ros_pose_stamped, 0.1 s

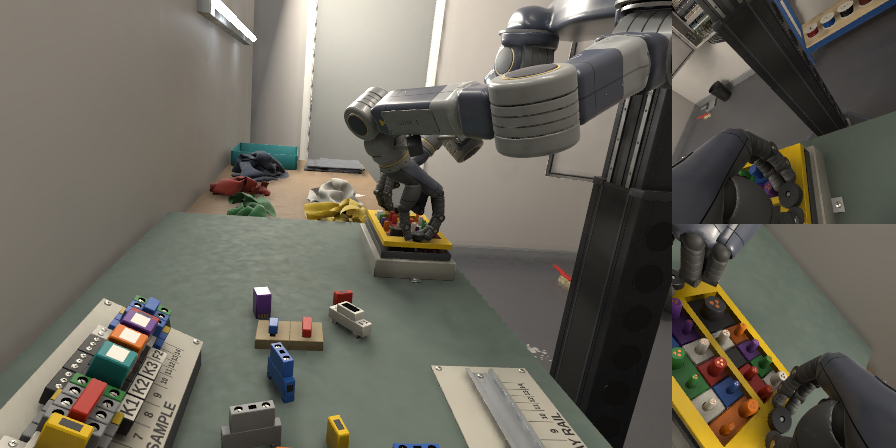R 356 -119 935, -1 -1 -100, 94 33 -1, 23, tips 14 28 124, 23 65 125, 5 66 124, -10 43 58, -22 41 53. L 358 81 935, 0 1 -100, 94 34 0, 23, tips 16 -28 124, 24 -66 125, 7 -65 124, -10 -43 56, -22 -42 51. Base. Camera 589 899 1179, -9 -96 -28, -99 7 8
right_pose: {position: {x: 0.3557, y: -0.1185, z: 0.9352}, orientation: {x: 0.579, y: 0.816, z: -0.006, w: 0.001}}
right_gripper: {position: 0.0225}
right_thumb: {thumb_x: 0.0141, thumb_y: 0.0279, thumb_z: 0.1240}
right_index: {index_x: 0.0235, index_y: 0.0651, index_z: 0.1247}
right_middle: {middle_x: 0.0054, middle_y: 0.0658, middle_z: 0.1237}
right_ring: {ring_x: -0.0100, ring_y: 0.0426, ring_z: 0.0580}
right_little: {little_x: -0.0223, little_y: 0.0407, little_z: 0.0526}
left_pose: {position: {x: 0.3579, y: 0.0811, z: 0.9354}, orientation: {x: -0.576, y: -0.817, z: -0.003, w: 0.001}}
left_gripper: {position: 0.0227}
left_thumb: {thumb_x: 0.0156, thumb_y: -0.0275, thumb_z: 0.1242}
left_index: {index_x: 0.0237, index_y: -0.0655, index_z: 0.1246}
left_middle: {middle_x: 0.0067, middle_y: -0.0649, middle_z: 0.1240}
left_ring: {ring_x: -0.0104, ring_y: -0.0426, ring_z: 0.0560}
left_little: {little_x: -0.0220, little_y: -0.0418, little_z: 0.0512}
base: {forward: 0.0000, left: 0.0000, turn_left: 0.000}

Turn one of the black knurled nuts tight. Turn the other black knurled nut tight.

right_pose: {position: {x: 0.3544, y: -0.1189, z: 0.9348}, orientation: {x: 0.404, y: 0.915, z: -0.004, w: -0.003}}
right_gripper: {position: 0.0214}
right_thumb: {thumb_x: 0.0141, thumb_y: 0.0287, thumb_z: 0.1237}
right_index: {index_x: 0.0235, index_y: 0.0649, index_z: 0.1246}
right_middle: {middle_x: 0.0054, middle_y: 0.0656, middle_z: 0.1236}
right_ring: {ring_x: -0.0101, ring_y: 0.0426, ring_z: 0.0580}
right_little: {little_x: -0.0220, little_y: 0.0408, little_z: 0.0520}
left_pose: {position: {x: 0.3584, y: 0.0816, z: 0.9359}, orientation: {x: -0.406, y: -0.914, z: -0.001, w: -0.001}}
left_gripper: {position: 0.0216}
left_thumb: {thumb_x: 0.0159, thumb_y: -0.0289, thumb_z: 0.1240}
left_index: {index_x: 0.0236, index_y: -0.0652, index_z: 0.1245}
left_middle: {middle_x: 0.0066, middle_y: -0.0650, middle_z: 0.1239}
left_ring: {ring_x: -0.0106, ring_y: -0.0424, ring_z: 0.0559}
left_little: {little_x: -0.0214, little_y: -0.0415, little_z: 0.0511}
base: {forward: 0.0001, left: 0.0000, turn_left: 0.000}
